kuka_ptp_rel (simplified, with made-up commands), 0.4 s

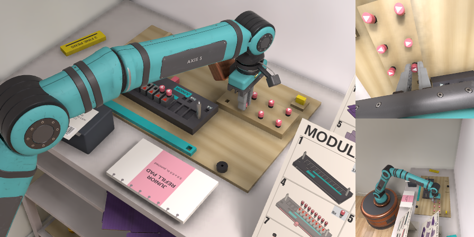R joints 22 27 73 0 80 -107, 862 -318 874, 0 0 -100, -100 7 0, 14. Camera -61 -721 1820, 59 39 -71, 55 -84 -1

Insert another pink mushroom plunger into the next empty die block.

PTP_REL {A1 -0.29, A2 -0.53, A3 -3.17, A4 0.04, A5 3.86, A6 0.19}
GRIP(8.6)
